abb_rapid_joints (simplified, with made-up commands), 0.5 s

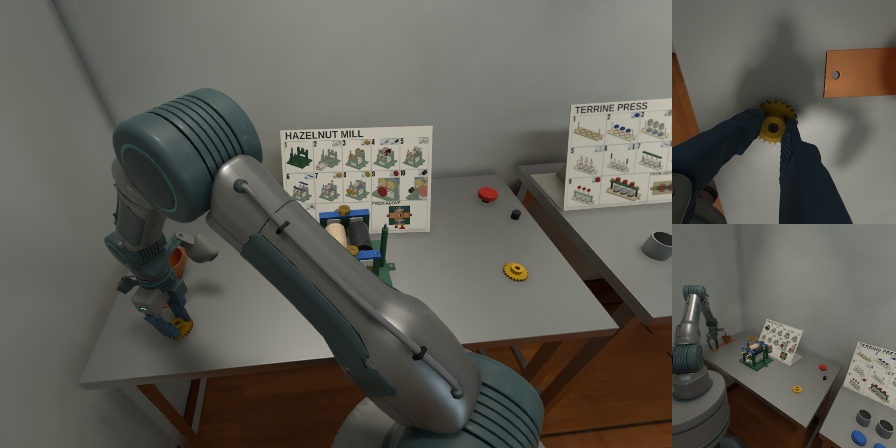R joints -52 49 91 0 40 161, 403 475 22, -1 -1 -100, 95 -32 0, 26. Torso joints 192. Base. Camera -80 147 713, 74 -6 -67, -9 -100 -2
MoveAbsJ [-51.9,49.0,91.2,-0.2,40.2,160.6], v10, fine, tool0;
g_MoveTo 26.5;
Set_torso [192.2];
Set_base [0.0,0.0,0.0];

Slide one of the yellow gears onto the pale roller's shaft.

MoveAbsJ [-54.2,46.0,93.3,-9.7,49.3,132.5], v100, fine, tool0;
g_MoveTo 0.2;
Set_base [0.0,-0.1,0.0];
